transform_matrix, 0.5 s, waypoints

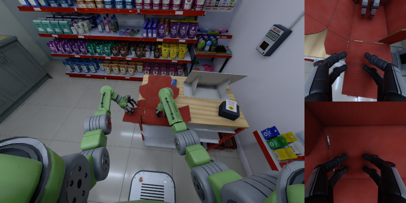R 566 -44 878, 0 0 -100, 0 100 0, 37, tips 19 -27 147, 18 26 146, -18 27 147, -18 -27 146. L 597 198 899, 6 -63 -77, -100 -8 -2, 41, tips 18 29 146, 18 -28 147, -18 -28 146, -18 28 147. Base. Head 5 52. Camera 104 8 1627, 62 5 -78, 8 -100 0
right matrix: -1.000 0.003 0.005 0.566 0.003 1.000 0.002 -0.044 -0.005 0.002 -1.000 0.878; gripper: 0.037; thumb: 0.019 -0.027 0.147; index: 0.018 0.026 0.146; middle: -0.018 0.027 0.147; ring: -0.018 -0.027 0.146
left matrix: 0.053 -0.997 0.063 0.597 -0.770 -0.081 -0.633 0.198 0.636 -0.015 -0.772 0.899; gripper: 0.041; thumb: 0.018 0.029 0.146; index: 0.018 -0.028 0.147; middle: -0.018 -0.028 0.146; ring: -0.018 0.028 0.147
base: 0.000 0.000 0.000
head: 0.079 0.901

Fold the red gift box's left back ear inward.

right matrix: -1.000 0.007 -0.005 0.564 0.007 1.000 -0.004 -0.045 0.005 -0.004 -1.000 0.866; gripper: 0.043; thumb: 0.018 -0.027 0.147; index: 0.018 0.033 0.147; middle: -0.018 0.029 0.148; ring: -0.018 -0.029 0.148
left matrix: 0.276 -0.920 0.277 0.666 -0.653 -0.391 -0.649 0.178 0.706 -0.002 -0.709 0.892; index: 0.018 -0.028 0.146; middle: -0.018 -0.029 0.146; ring: -0.018 0.029 0.146
